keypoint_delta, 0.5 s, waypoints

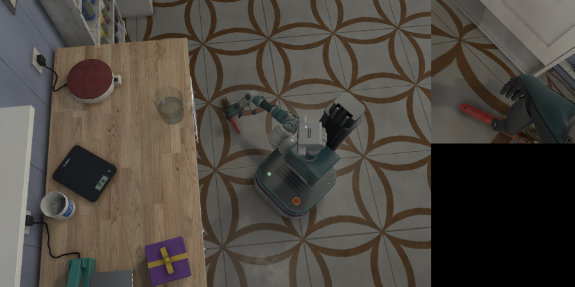R 108 2271 1033, -2 100 -6, -93 -4 -36, 54, tips 15 12 124, 21 81 126, 4 81 125, -12 81 122, -28 84 109. Camera 2388, -1 94 35, 100 1 0

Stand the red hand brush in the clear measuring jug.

R500512500495500499504500502t500500500m500500500r500500500l500500500
